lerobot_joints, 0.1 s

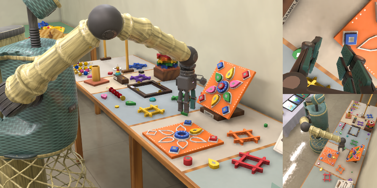R joints 128 3 56 94 131 63 85, 678 179 874, 0 0 -100, -29 -96 0, 44. Torso joints 453. Base. Camera 1026 -1325 1487, -33 88 -34, 94 34 -3
{"j1.pos": 128.0, "j2.pos": 2.8, "j3.pos": 55.6, "j4.pos": 93.9, "j5.pos": 131.4, "j6.pos": 62.8, "j7.pos": 85.1, "grip.pos": 40, "t1.pos": 453.2, "forward.pos": 0.0, "left.pos": 0.0, "turn_left.pos": 0.0}

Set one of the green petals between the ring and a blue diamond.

{"j1.pos": 130.0, "j2.pos": -3.1, "j3.pos": 54.2, "j4.pos": 91.2, "j5.pos": 136.6, "j6.pos": 60.9, "j7.pos": 100.6, "grip.pos": 40, "t1.pos": 453.0, "forward.pos": 0.1, "left.pos": 0.0, "turn_left.pos": 0.0}
